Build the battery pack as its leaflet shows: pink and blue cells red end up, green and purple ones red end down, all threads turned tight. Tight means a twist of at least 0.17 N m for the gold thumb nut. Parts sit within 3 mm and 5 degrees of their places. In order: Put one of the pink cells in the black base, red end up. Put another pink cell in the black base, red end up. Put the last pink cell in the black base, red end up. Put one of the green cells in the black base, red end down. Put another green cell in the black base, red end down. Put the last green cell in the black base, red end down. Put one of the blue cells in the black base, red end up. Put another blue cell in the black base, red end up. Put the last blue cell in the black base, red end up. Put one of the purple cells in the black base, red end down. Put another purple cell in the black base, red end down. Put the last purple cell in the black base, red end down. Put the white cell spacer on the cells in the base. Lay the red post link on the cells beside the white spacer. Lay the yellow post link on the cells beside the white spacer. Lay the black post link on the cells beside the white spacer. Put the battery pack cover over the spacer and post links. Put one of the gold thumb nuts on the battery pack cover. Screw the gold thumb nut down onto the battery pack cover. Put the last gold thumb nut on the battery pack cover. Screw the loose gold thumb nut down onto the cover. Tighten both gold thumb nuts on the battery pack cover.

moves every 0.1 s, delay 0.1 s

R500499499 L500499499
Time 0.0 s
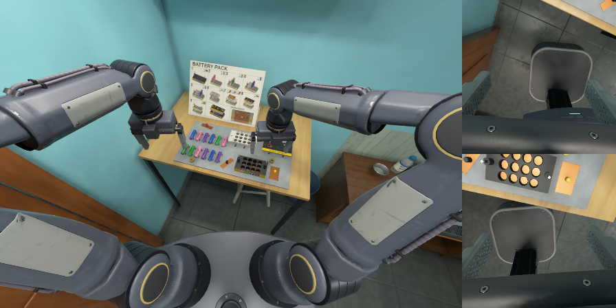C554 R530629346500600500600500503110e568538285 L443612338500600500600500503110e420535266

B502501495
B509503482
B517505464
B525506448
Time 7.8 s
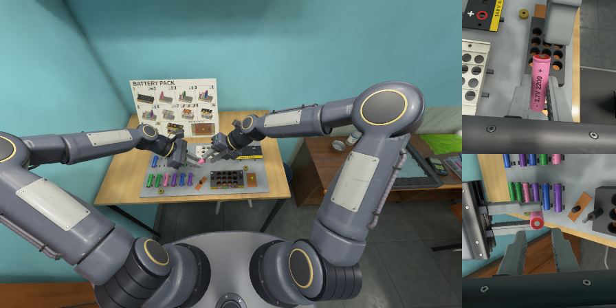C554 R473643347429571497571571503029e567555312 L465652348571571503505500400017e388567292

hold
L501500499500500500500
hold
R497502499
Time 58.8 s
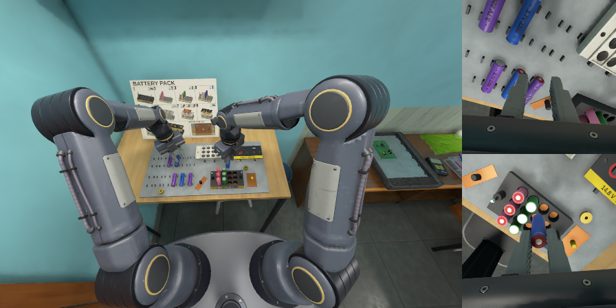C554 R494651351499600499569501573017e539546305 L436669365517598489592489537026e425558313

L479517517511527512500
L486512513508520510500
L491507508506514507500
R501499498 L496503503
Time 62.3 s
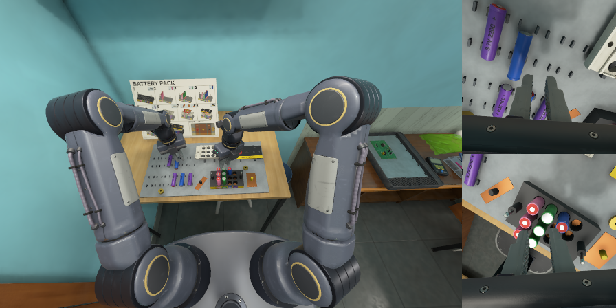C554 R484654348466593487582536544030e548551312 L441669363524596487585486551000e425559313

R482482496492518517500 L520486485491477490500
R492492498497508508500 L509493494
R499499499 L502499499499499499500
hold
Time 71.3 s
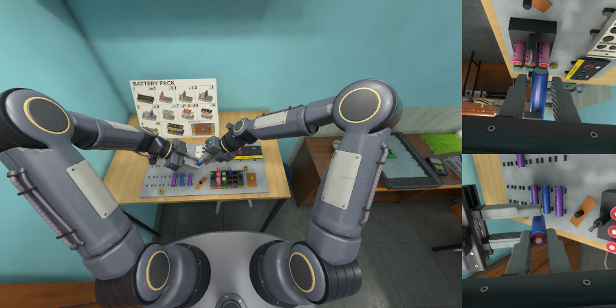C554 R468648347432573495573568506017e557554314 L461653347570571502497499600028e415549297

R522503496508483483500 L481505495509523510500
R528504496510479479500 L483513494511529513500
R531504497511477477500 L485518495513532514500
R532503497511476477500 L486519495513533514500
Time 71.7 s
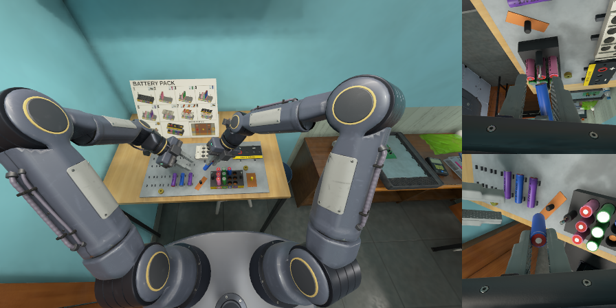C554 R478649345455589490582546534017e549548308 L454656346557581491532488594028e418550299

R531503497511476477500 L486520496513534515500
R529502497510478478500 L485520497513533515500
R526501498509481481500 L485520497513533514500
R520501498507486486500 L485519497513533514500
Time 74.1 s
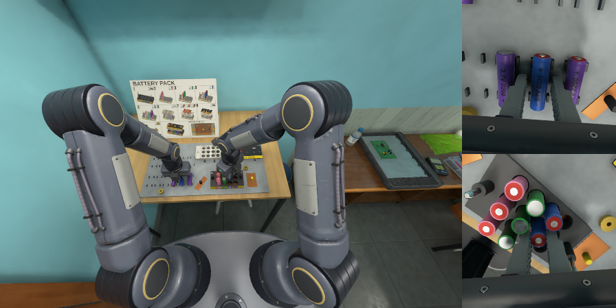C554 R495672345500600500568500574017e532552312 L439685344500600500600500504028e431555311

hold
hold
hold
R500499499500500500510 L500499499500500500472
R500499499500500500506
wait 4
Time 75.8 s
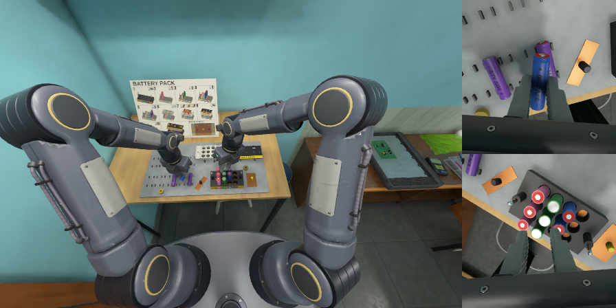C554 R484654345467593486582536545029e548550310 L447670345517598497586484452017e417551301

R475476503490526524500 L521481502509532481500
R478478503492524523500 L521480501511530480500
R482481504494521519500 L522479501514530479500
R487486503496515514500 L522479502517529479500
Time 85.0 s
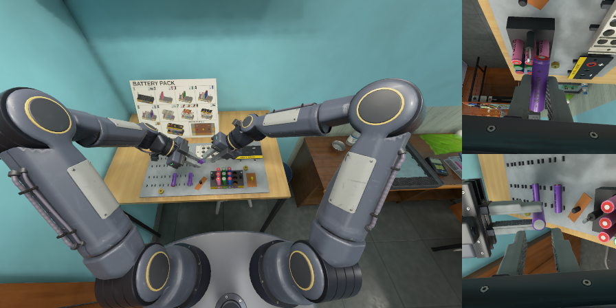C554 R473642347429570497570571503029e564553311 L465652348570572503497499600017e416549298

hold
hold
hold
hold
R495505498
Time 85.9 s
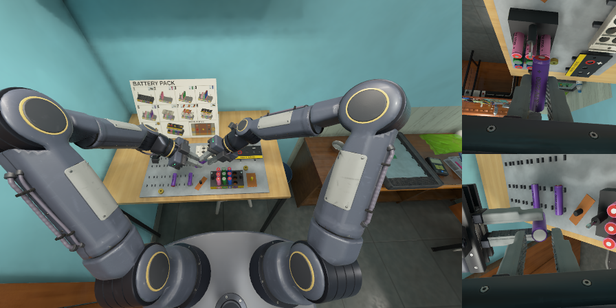C554 R468648346429571497570571503029e561556315 L466652348570571503496500600017e417549298

R499502499
R501500499
hold
hold
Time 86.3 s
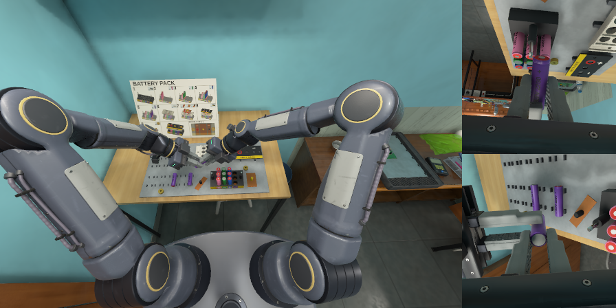C554 R468648347429571497571571503017e560556316 L466652348570571503496500600017e417549298

L500500499500500500511
hold
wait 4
L499498499
R504500498502496498500 L493493499501501500500
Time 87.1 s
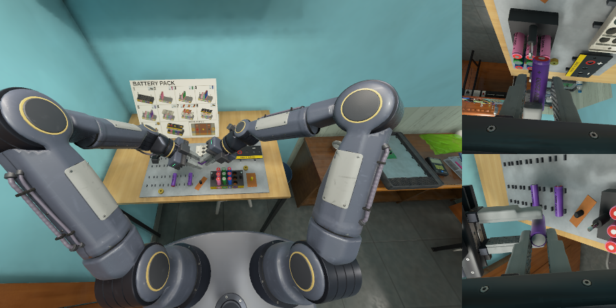C554 R468648347429571497571571503017e560556316 L466652348570571503496500600028e416549298

R509501497504491495500 L486490498502504501500
R516501497507484491500 L479496496505513506500
R522502496509478487500 L475505495509523510500
R526502497511474485500 L475514495512529513500
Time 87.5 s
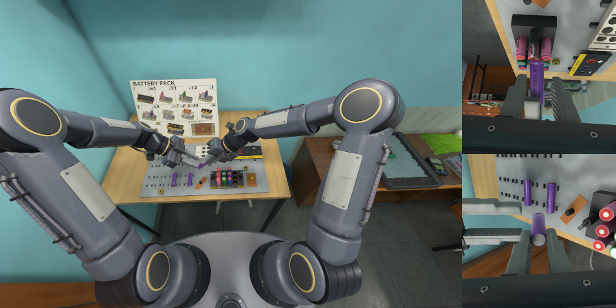C554 R473649346437577491575563521017e557553313 L459650347566575498509495599028e416548296

R529503497513472483500 L476520494513532514500
R531503497514471482500 L476522494513533515500
R531502497513471483500 L476522495513533514500
R531502498513470483500 L476521497513533514500
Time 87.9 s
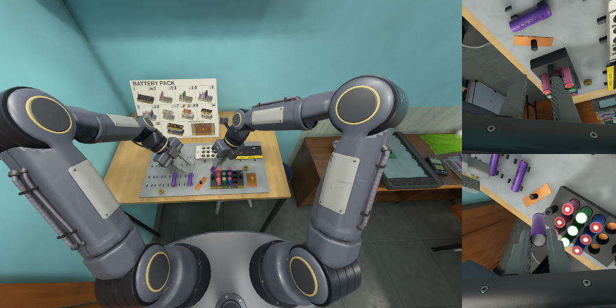C554 R487650345467593486567534566017e552549309 L447660345543589486560483578028e418550300

R530502499513471483500 L476521498513533515500
R527501499512474484500 L477520498513532515500
R525501499511476486500 L477521497513532515500
R518500499508482489500 L478519498512531514500
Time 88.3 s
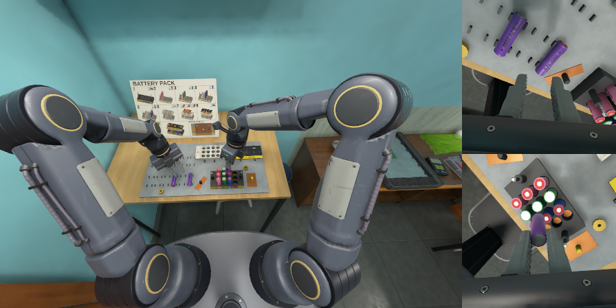C554 R498651345493600496540507591017e549546305 L437669344516598489592489538028e421550302

R512500500505488493500 L480516499511528512500
R506499500 L485512500508521509500
R502499499501498499500 L490508500506513506500
L496503500503506503500
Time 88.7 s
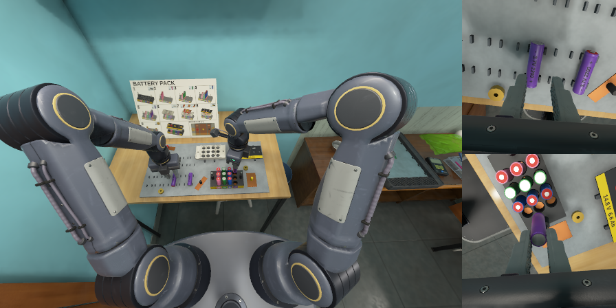C554 R501651345500600500530500595017e548545304 L431674344502600498600498507028e424550303

hold
hold
R501510499500500501500 L501505499
R501520499 L501511499
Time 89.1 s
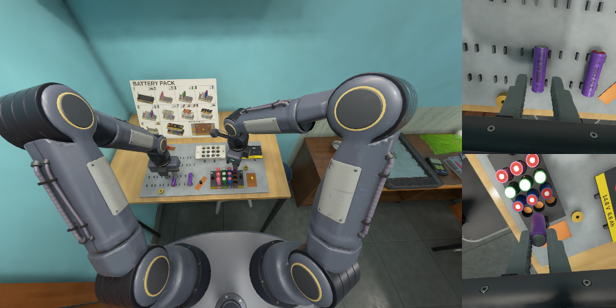C554 R501651345500600500530500595017e548545304 L430675344500600500600500504028e424550304

R501529499500500501500 L500516499
R500533499 L500517499
R500530499 L500515499
R500523499 L500511499
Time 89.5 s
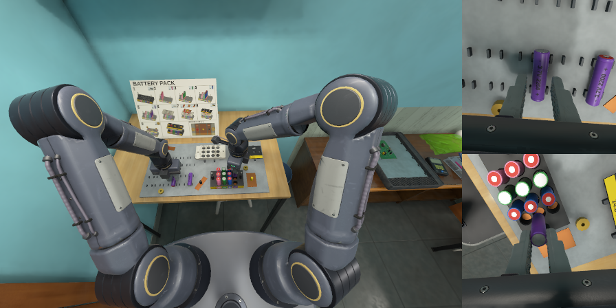C554 R501664345499600500530501595017e544550311 L430682344500600500600500504028e424554309

R501518499 L501505499
R500516499 L501502499
R500509499
hold
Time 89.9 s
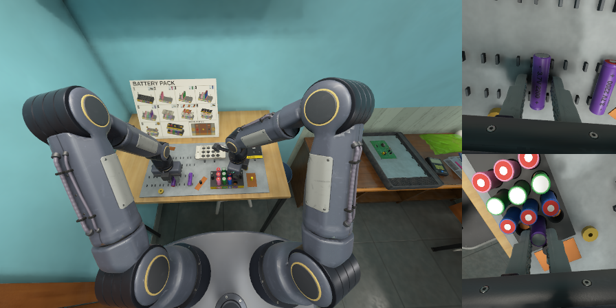C554 R501672345499600500530500595017e542553314 L430685344500600500600500505028e425556310

hold
R501500499500500500510 L500499499500500500472
R501500499500500500506
hold
L501499499
hold
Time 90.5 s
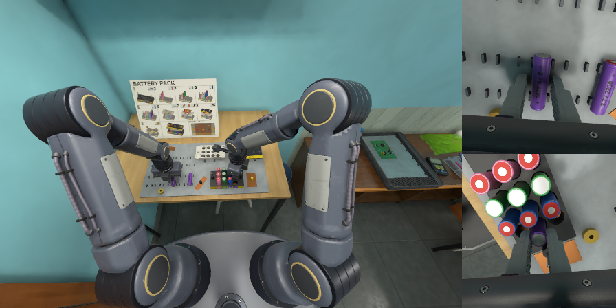C554 R501672345499600500530500595019e542553314 L430685344500600500600500504019e425555310

R500500499
R500494499 L501494499500501500500
R499485499500501501500 L501485499500502500500
R495476498496506504500 L507477500500510498500
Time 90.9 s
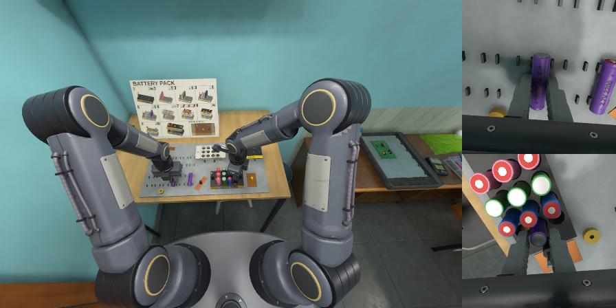C554 R501669345498600500531500595023e543552312 L430682344500600499600500503017e424554308

R487469497489514509500 L515474501500522494500
R480469498485522513506 L522475501500531490500
R476475498483527514500 L525478501501534487500
R474479498483530515500 L527480501503534485500
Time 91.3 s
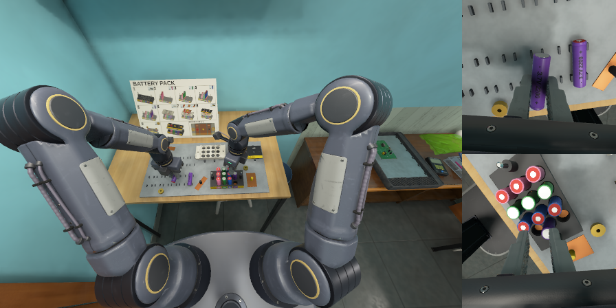C554 R493658344480597484554524580023e551552312 L438672345512599498593487464017e416551301

R473480500483531516500 L528481501506534483500
R473480501485532516500 L528480502509532481500
R473480502487533516500 L528480502511531479500
R475481502490532516500 L528480502514530479500
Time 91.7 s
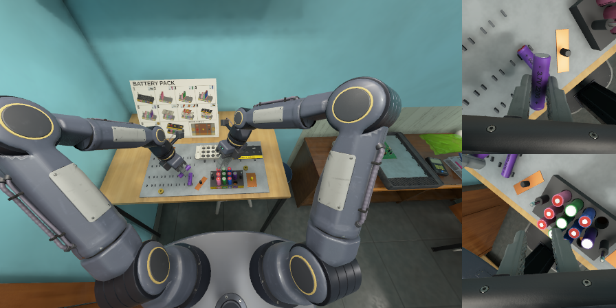C554 R483650345454586479573550546029e557553313 L448665346533594497565475429017e404555296

R477482503491531515500 L530480502517529478500
R482485503493525513500 L528480502520527479500
R487489503496518510500 L525481502521524481500
R493494501498510506500 L520484502519519485500
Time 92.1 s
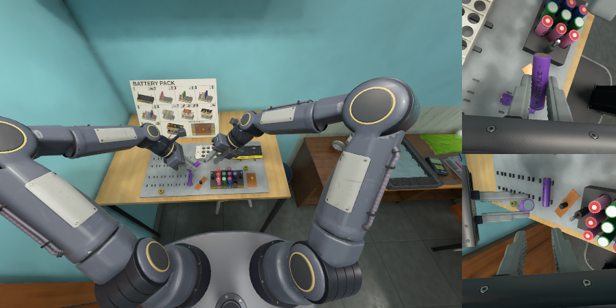C554 R474644347432573493572568508029e563553311 L460657347560580500523483404017e392563293

L515488501515513489500
L509493500509508494500
R500499499500500500500 L504497499504503498500
hold
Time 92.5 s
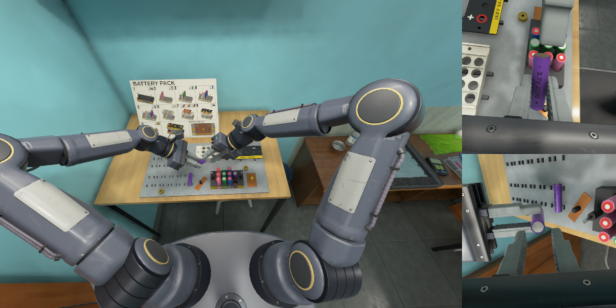C554 R473643347429570497570571503029e564553311 L465652348571571503504500400017e387567292

R501499499
hold
R498502499
R492507499
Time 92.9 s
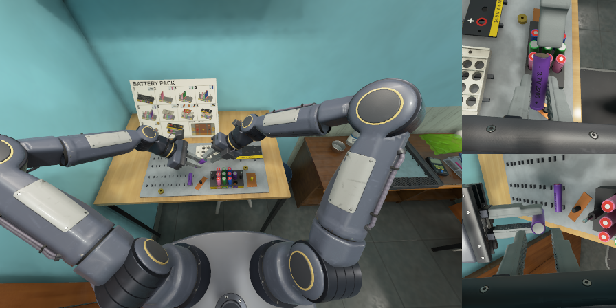C554 R472643347429570497570571503029e563553311 L465652348570571503505500400017e387567292

R489511498
R488512498
R491508499500500500471
hold
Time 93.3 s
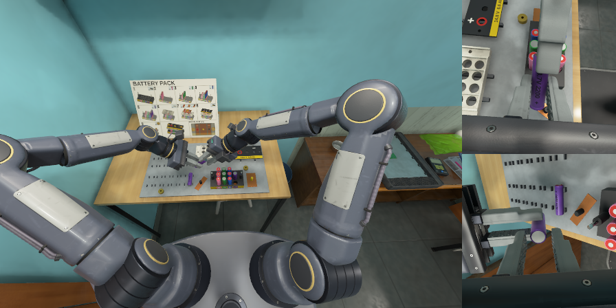C554 R468648347429570496570571503028e560556315 L465652348570571503505500400017e387567292

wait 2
L501499499
hold
L501499499500500500511
hold
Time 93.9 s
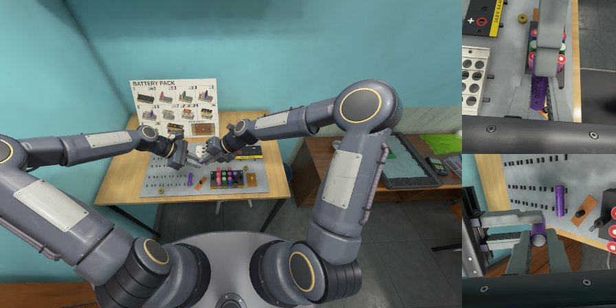C554 R468648347429571496570571503017e560556316 L465652348570571503505500400017e387567292

hold
hold
R504500498501498499500 L497497499
R509501496503495496500 L490492499499498501500
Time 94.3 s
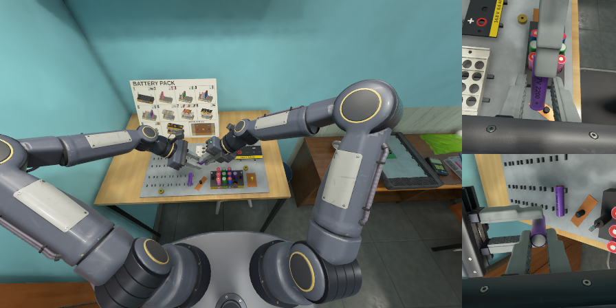C554 R468648347430571496571571504017e560556315 L465652348571571503505500400028e387567291

R515502494505490490500 L485492499496491504500
R523503492507485485500 L484500500492481508500
R531503491509481481500 L487510500489473511500
R537503490510478478500 L489517500487469512500
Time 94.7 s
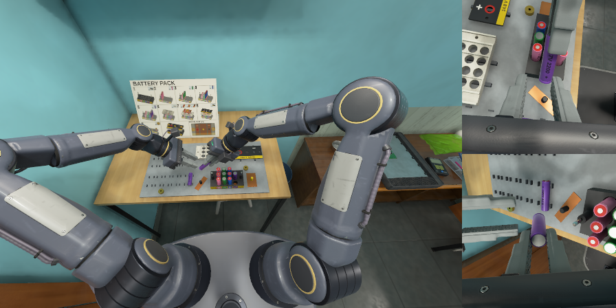C554 R477649344446584491580554525017e555550310 L459652348561578512529491405028e392558287

R538503490511477476500 L491520500486468513500
R538503491511477476500 L491521500486468513500
R537502492511478477500 L491520499486467513500
R534501493510479479500 L491520498486467514500
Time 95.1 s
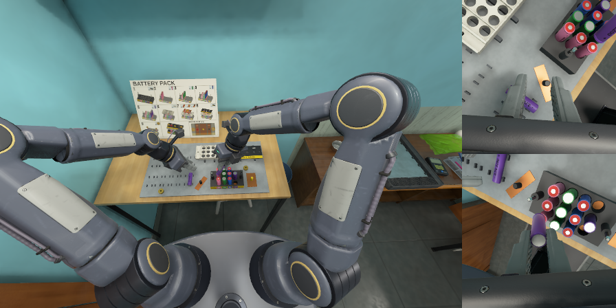C554 R491650341476597492580525555017e548544302 L455660348542589518566483427028e407550292

R527501494508483483500 L491520498486466514500
R519501496505488488500 L491520497486466514500
R511500497503493493500 L491519497487468513500
R505500498 L492517497488471512500
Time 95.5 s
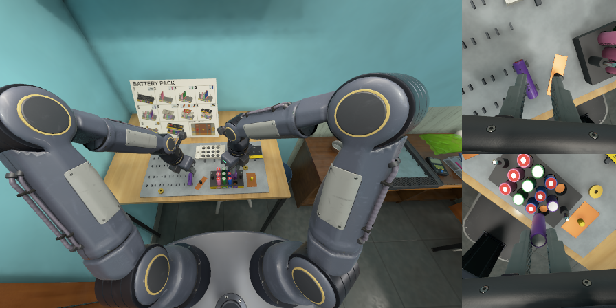C554 R501651339499600499569502573017e545541298 L451669348515598512595489470028e428547300

L493514496489475510500
L496510496492483507500
L498506497496490504500
L499502498
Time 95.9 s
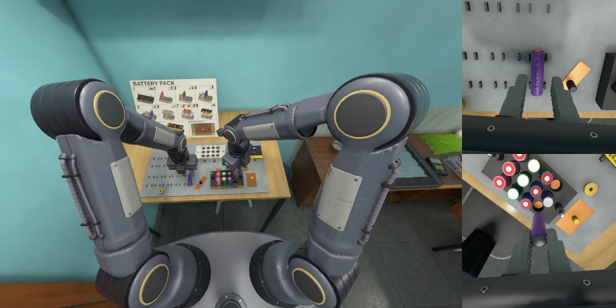C554 R501651339500600500568500574017e545541298 L448675346501600501600499502028e439549306

L500499499500499501500
hold
R500499499 L501499500500500500500
hold
